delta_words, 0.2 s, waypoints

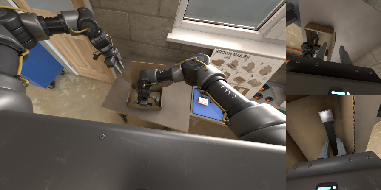R 10 708 298, 0 100 0, -15 0 -99, 21. L -142 494 445, 30 95 -4, 14 0 99, 39. Base. Camera 724, 0 89 47, 100 0 0

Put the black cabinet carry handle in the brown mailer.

R right 1 down 1 tipaway 0 open 15 L left 1 B500500500
